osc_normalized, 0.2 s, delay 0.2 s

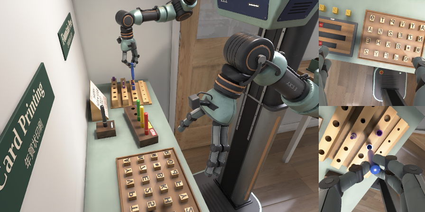R 365 -460 186, -7 -5 -100, -88 -47 9, 2, tips 0 -10 144, 12 9 146, -12 9 146. L 402 264 269, 37 0 -93, 0 -100 0, 126, tips 0 75 145, 12 -74 147, -12 -74 147. Base. Camera 617 559 625, -31 -77 -56, -93 38 0

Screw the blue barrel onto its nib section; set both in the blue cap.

[0.002, 0.002, -0.061, -0.025, -0.014, 0.000, 1.00, 0.000, 0.000, 0.000, 0.000, 0.000, 0.000, 0.000, 0.000, 0.000, 0.000, 0.000, 0.000, 0.000, 0.000, 0.000, -1.00, 0.000, 0.000, 0.000, 0.000, 0.000, 0.000, 0.000, 0.000, 0.000, 0.000, 0.000, 0.000]
